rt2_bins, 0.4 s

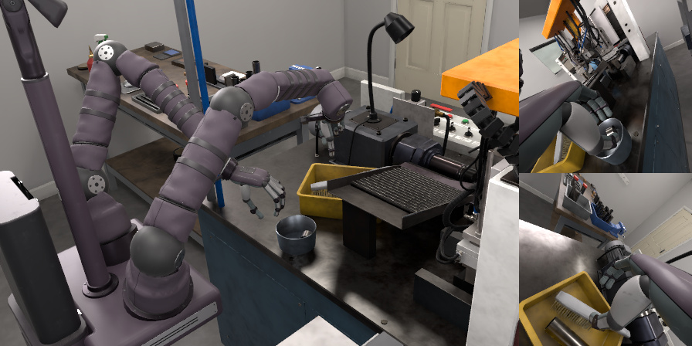R 754 -19 212, 13 4 -99, 56 82 11, 55, tips 15 7 140, 24 77 141, 6 77 141, -9 32 70, -22 32 62. L 442 -88 151, 19 -28 -94, -58 74 -34, 32, tips 15 -18 140, 21 -65 141, 4 -65 140, -12 -66 136, -27 -69 121. Camera -284 -1085 986, 50 71 -50, 78 -62 -9

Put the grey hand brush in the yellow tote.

1 128 128 128 128 128 128 131 128 128 128 128 128 128 128 128 128 128 128 128 128 128 128 128 128 128 128 128 128 182 128 128 128 128 128 128 128 128 128 128 128 128 128 128 128
